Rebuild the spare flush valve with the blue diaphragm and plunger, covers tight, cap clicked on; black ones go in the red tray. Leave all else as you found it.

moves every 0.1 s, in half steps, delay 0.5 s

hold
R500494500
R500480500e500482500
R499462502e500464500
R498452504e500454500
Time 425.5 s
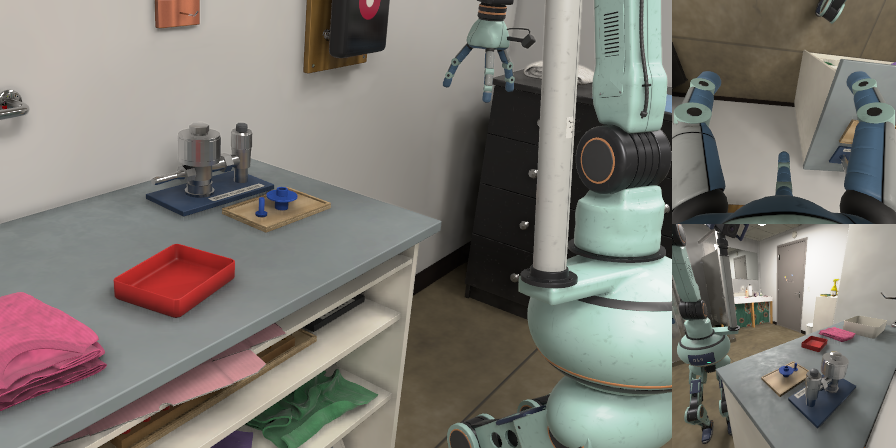C523 R585589663500600501412501452142t500418647i571541647m429541647e620504587

R499452502500500500500e501456498
R500454500e501456498
R501468498e499456502
R501488498e498468506
hold
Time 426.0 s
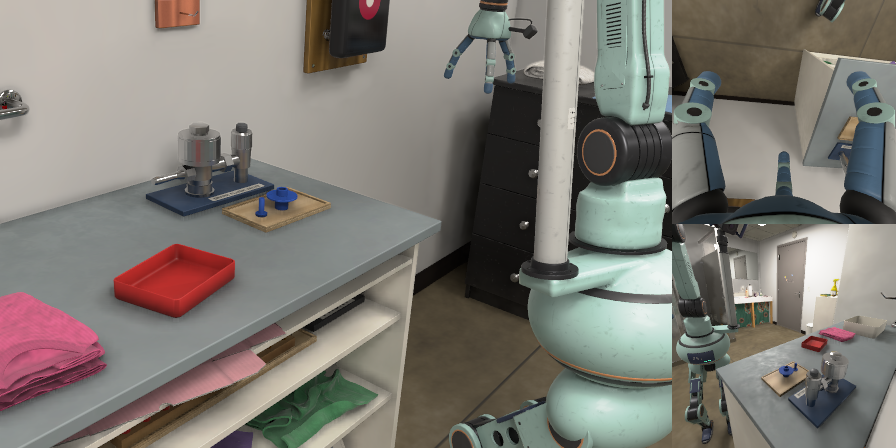C523 R585581664500600501412501452142t500418647i571541647m429541647e620498587

hold
R502498496500500500500
hold
hold
B502504504
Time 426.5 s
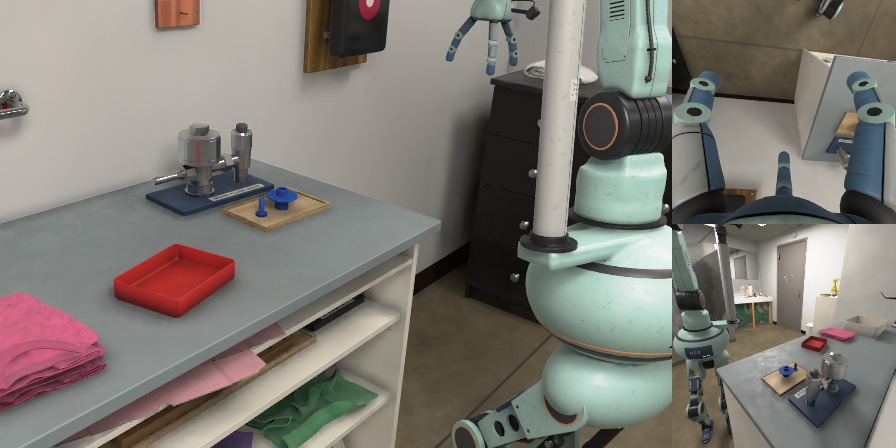C523 R585574664500600501412501452142t500418647i571541647m429541647e620489587

B507510511
B510515516
B509514515
B505508508
hold
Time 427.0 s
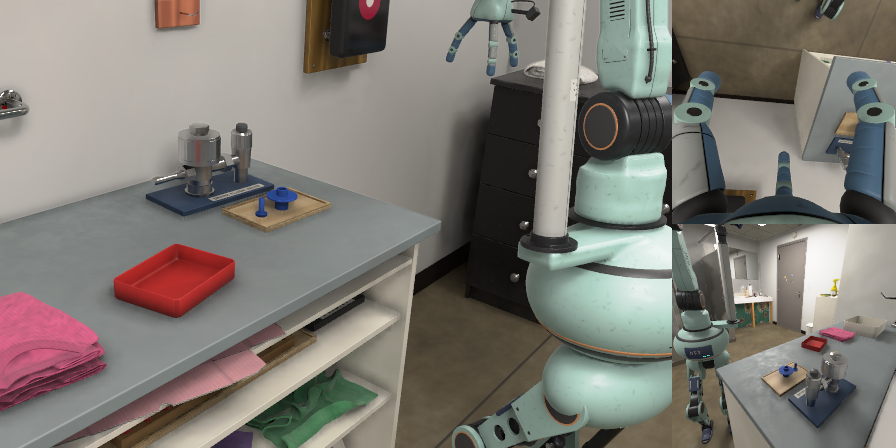C523 R585574663500600501412501452142t500418647i571541647m429541647e620489587

B500500501
B500501502
B501502503
B502503504
B503504504
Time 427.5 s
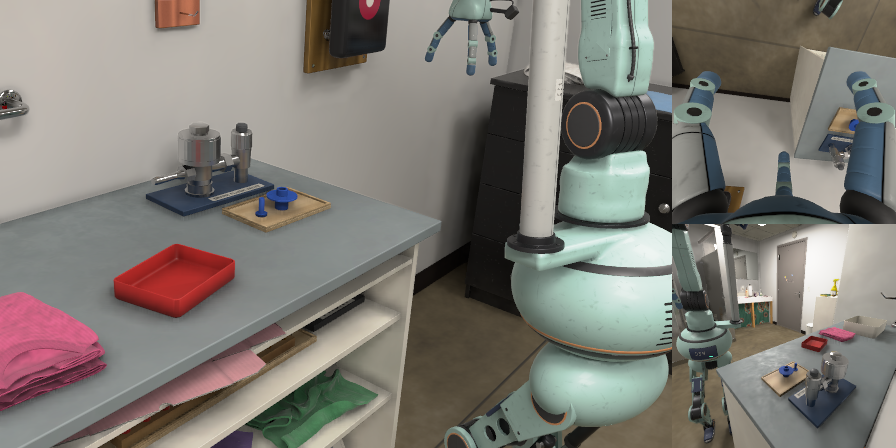C523 R574574662501600501415501448142t500418647i571541647m429541647e612489587

B504505505
B504506506
B504507507
R500500500 B504507507
B504507508
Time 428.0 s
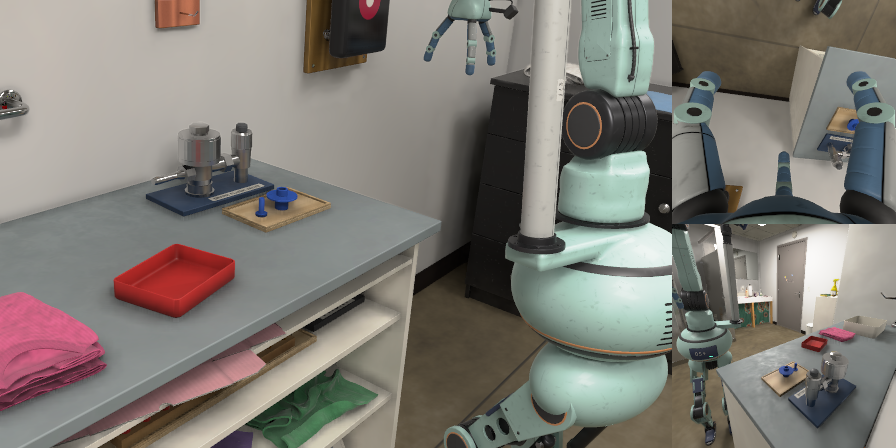C523 R573574661500600501415501447142t500418647i571541647m429541647e612489587

B505507509
B505508509
B505508509
B506509509
B506509509
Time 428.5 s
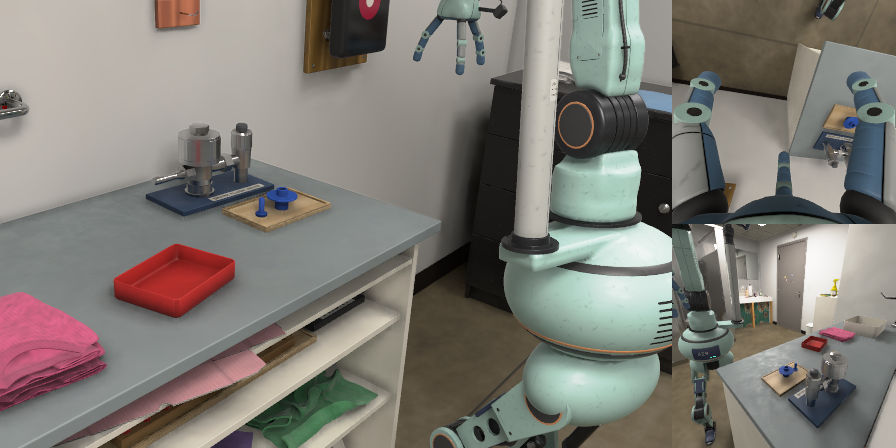C523 R566574660500600501417501445142t500418647i571541647m429541647e606489587

B506509510
B506509510
B506509510
B505509510
B505509510
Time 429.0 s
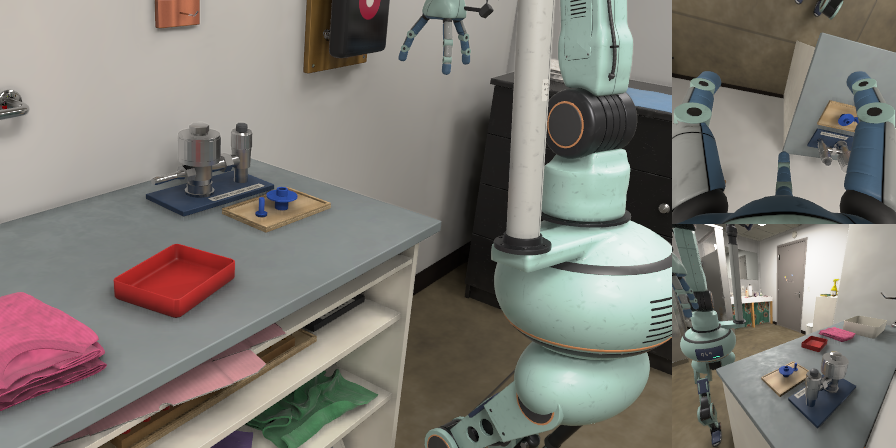C523 R557574658500600501419501442142t500418647i571541647m429541647e600489586

B505509509
B506508509
B506508509
B505508508
B504507508
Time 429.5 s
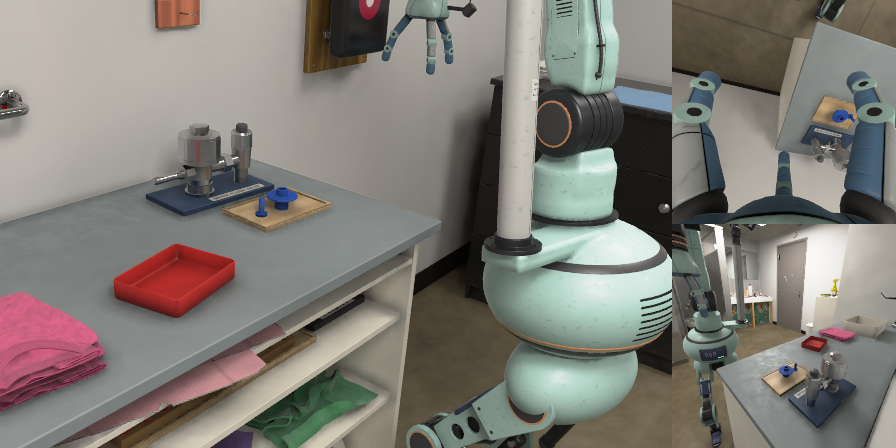C523 R549574656500600501421501439142t500418647i571541647m429541647e595489586

B504506507
B504506507
B504506506
B503505505
B502504504
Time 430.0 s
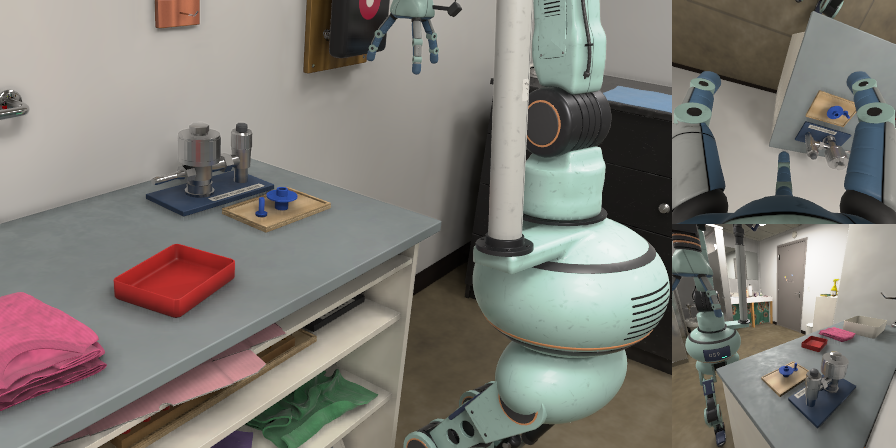C523 R540574653500600501423501436142t500418647i571541647m429541647e589489585

B502503504
B502502503
B501502502
hold
hold
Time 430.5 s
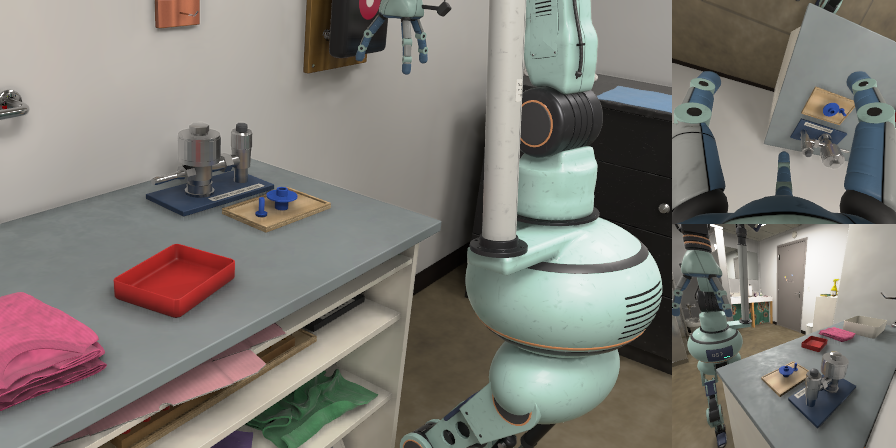C523 R536574652500600501424501435142t500418647i571541647m429541647e586489584

hold
hold
hold
hold
hold
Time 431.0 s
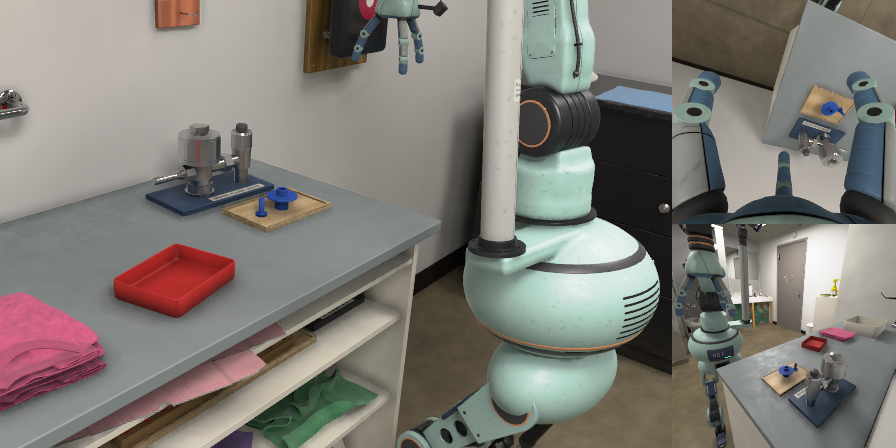C523 R534574651500600501425501434142t500418647i571541647m429541647e584489584

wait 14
R508498490497500497500
R515494480493500491500
R525488465489500485500
R534484453485500479500
R543482446482500475500
R546482441480500475500
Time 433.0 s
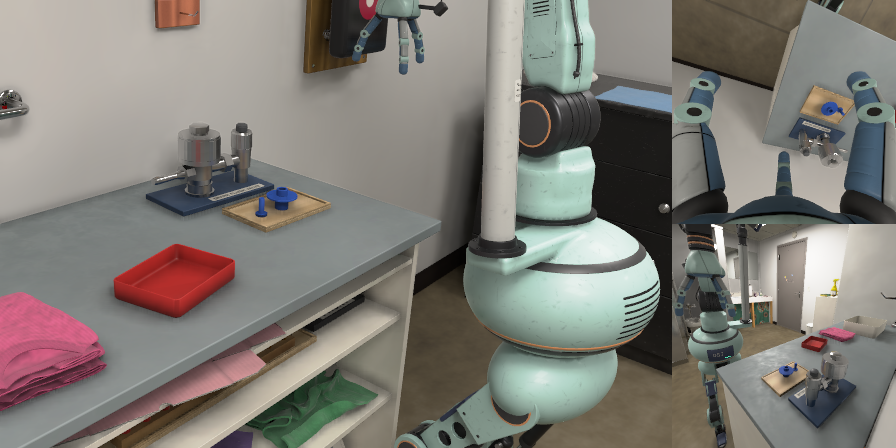C523 R534574651500600501425501434142t500418647i571541647m429541647e584489584

R546482439479500472500
R547482437477500471500
R546482441478500474500
R540484449481500477500
R531488461486500481500
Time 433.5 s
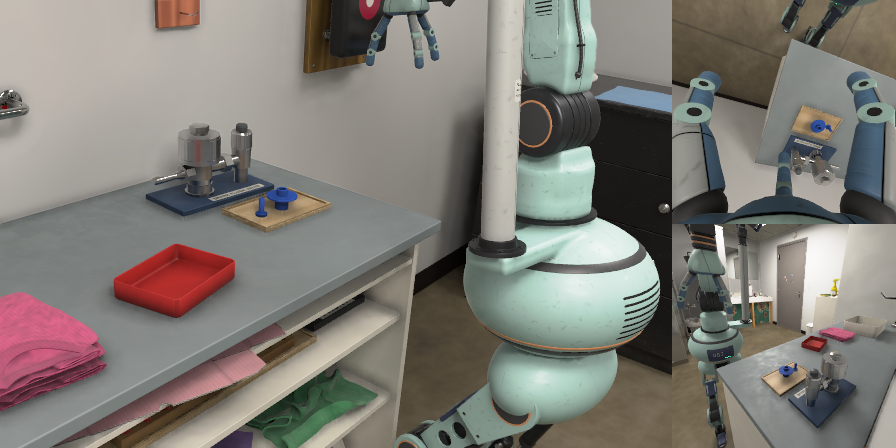C523 R542571641515598490425505434142t500418647i571541647m429541647e585488582

R519492473490500487500
R510496487494500493500
hold
hold
hold
